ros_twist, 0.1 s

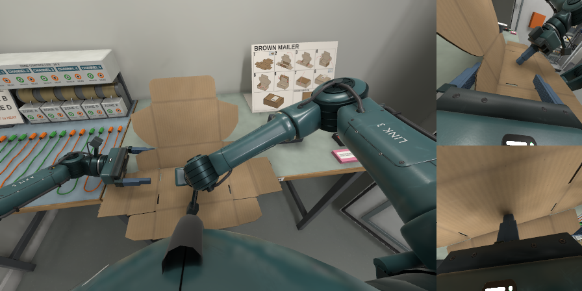R 427 24 868, 53 15 -84, -7 99 14, 0. L 470 160 903, 0 -99 -17, -100 0 -1, 110. Base. Head -9 46. Camera 108 -12 1334, 69 -10 -71, -15 -99 0

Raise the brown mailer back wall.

right_twist: {linear: {x: 0.009, y: -0.001, z: -0.007}, angular: {x: 0.08, y: 0.63, z: 0.04}}
right_gripper: {position: 0.000}
left_twist: {linear: {x: -0.067, y: 0.219, z: 0.058}, angular: {x: 0.00, y: 0.00, z: 0.00}}
left_gripper: {position: 0.110}
cmd_vel: {linear: {x: 0.000, y: 0.000}, angular: {z: 0.00}}
head: {pan: 0.00, tilt: 0.00}
